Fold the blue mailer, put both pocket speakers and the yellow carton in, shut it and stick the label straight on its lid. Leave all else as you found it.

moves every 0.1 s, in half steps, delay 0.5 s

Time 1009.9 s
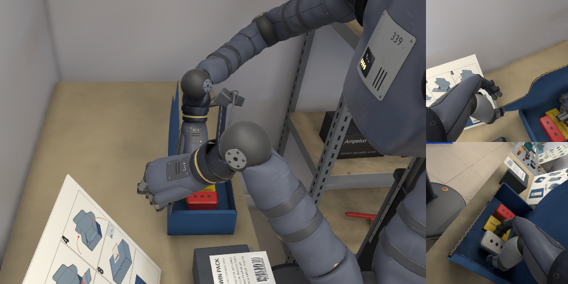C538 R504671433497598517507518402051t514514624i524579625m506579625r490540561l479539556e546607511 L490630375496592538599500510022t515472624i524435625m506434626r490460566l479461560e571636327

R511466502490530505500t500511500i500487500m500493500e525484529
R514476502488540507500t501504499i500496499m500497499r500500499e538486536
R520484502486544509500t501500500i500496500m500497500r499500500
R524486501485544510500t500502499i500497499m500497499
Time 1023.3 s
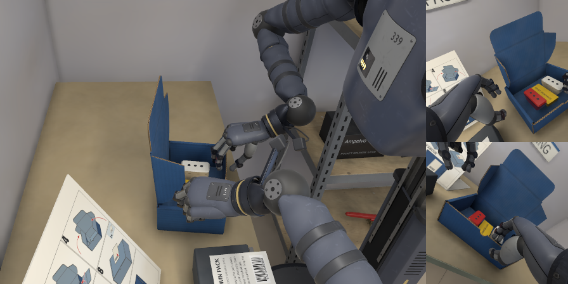C538 R522662431470595496405469489022t515529624i523565625m506566625r490541564l478540557e547606514 L506646380487592537597520484036t515479625i523428625m506428626r490460566l479461559e572610285

R453458568487502485500 L545512575479492511500t500494499i499503500m500504499r500499499l500500499e492570596
R452456560485504486500 L539520575478492512500t500498500i500502500m500501500r500499500l500500501e498566602
R452454551485504486500 L538528574478494512500t500495499m500503499r500500499l500500499e503558602
R451446544487504485500 L537532575479494511500t500501500m500499500r500500501l500500501e508548600
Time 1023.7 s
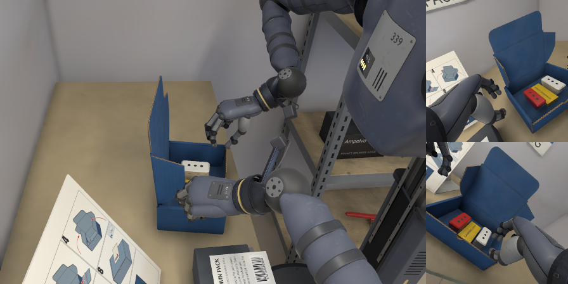C538 R517653443476597490403475492022t515529624i523565625m506566625r490541566l479539559e553589528 L507646382486593534597520484029t515475625i524430625m506432626r490460566l479461559e571613288

R448440539487502485500 L532534571482494511500e509536593
R442444527484502485500 L518522545488498507500
R433454516484504485500 L506508514
R421476500487504485500 L499502499500500500500
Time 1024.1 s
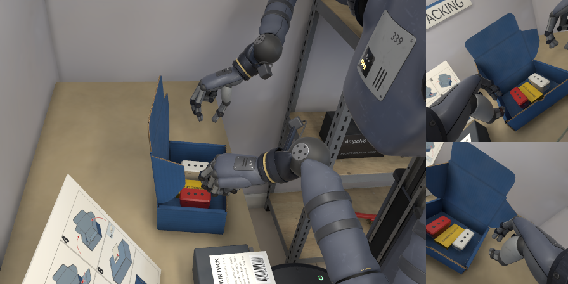C538 R507644458487597481401486496022t515529624i523565625m506566625r490541566l479540559e566570538 L516649398477595519595526485021t515470624i523434625m506436625r490460566l479461559e570628308

R419498487488502486500
R447506489493502490500 L499500499
hold
hold
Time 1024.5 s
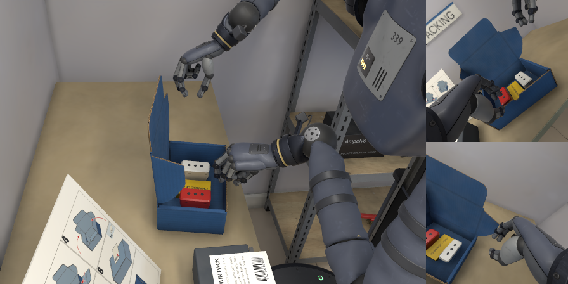C538 R496632466496596471400496499022t515529624i523565625m506566625r490541566l479540559e571563540 L522655411469595505594531485021t515471624i524434625m506435625r490460566l479461560e572636326

hold
hold
R499502499
R497504500 L497502497
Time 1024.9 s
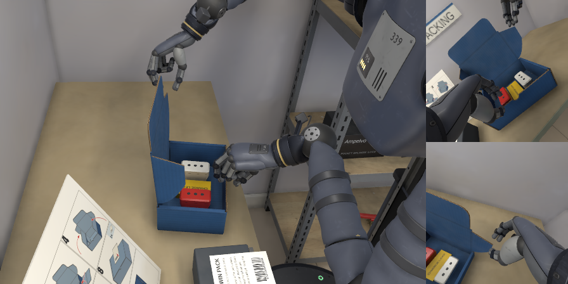C538 R481630465505593463400506501022t515529624i523565625m506566625r490541566l479540559e561565537 L522655411469595505594531485022t515471624i524434625m506435625r490460566l479461560e572636326

R499504499
hold
hold
R500500500
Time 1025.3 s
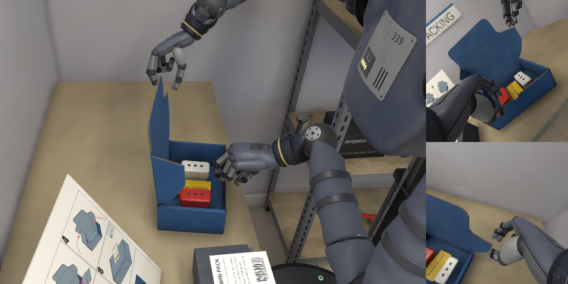C538 R482629465505593463400506502022t515529624i523565625m506566625r490541566l479540559e561565537 L523655411469595505594531485022t515471624i524434625m506435625r490460566l479461560e572636326

hold
R500510497 L497510500
R503524491499502499500 L494526500
R504536487499504499500 L493540499
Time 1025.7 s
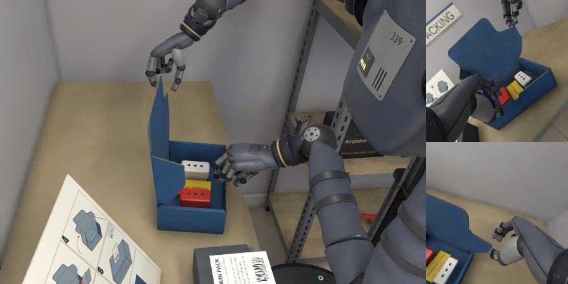C538 R481630465505593463400506501022t515529624i523565625m506566625r490541566l479540559e560565537 L522655411469595505594531485022t515471624i524434625m506435625r490460566l479461560e572636326

R502540486499504499500 L493544499
R502532489t500504500i500495500m500495500 L494534500t500496500i500505500m500505500
R500514494 L497516500
Rt500504500i500495500 Lt500496500i500505500m500505500
Rt500504500i500495500m500495500 Lt500496500i500505500m500505500
